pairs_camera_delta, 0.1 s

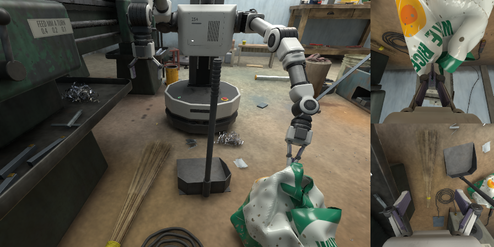R -155 -183 728, 0 86 52, 100 5 -8, 96. L 362 147 616, -33 93 -17, 89 24 -39, 0. Camera 733, 0 -86 -52

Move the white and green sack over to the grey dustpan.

R: position x=+0 y=-19 z=-12 rotation rx=+0.0 ry=+0.0 rz=+0.0 | L: position x=+1 y=-19 z=-12 grip=-1
